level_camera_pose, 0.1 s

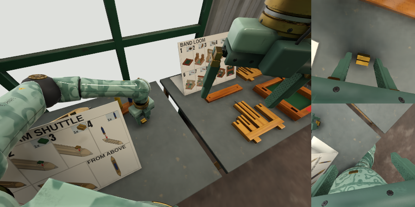R 157 175 168, 0 100 0, 98 0 -21, 110. L -62 545 353, 0 100 -1, 76 0 65, 46. Camera 1386, 0 76 64, 100 0 0
R539544292500600500598500479110 L484636338500600499576500565046

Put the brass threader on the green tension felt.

L485636338500600499576500565006
